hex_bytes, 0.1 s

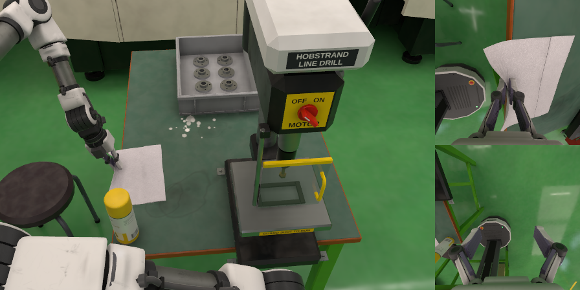R 71 685 186, 0 100 0, 9 0 -100, 96. L -323 978 844, 29 96 2, 95 -29 8, 5. Camera 1732, 0 72 69, 100 0 0

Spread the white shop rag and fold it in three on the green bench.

8008008008008008000007FA81A7CC8358047F9FFF
